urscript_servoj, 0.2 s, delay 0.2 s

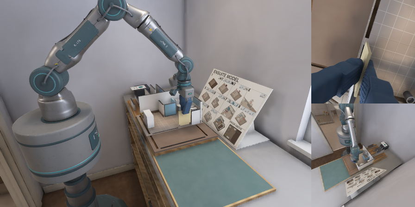R joints -1 44 94 1 41 -12, 625 15 119, 0 1 -100, -21 98 1, 3. Torso joints 233. Base. Camera 432 -831 562, 5 91 -41, 99 -9 -7
servoj([-0.0187, 0.7715, 1.6416, 0.0221, 0.7210, -0.2134])
rq_move(248)
set_torso([0.233])
set_base([0.000, 0.000, 0.0000])

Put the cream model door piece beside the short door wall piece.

servoj([-0.0205, 0.7820, 1.6269, 0.0219, 0.7254, -0.2113])
rq_move(255)
set_base([0.000, 0.000, 0.0001])
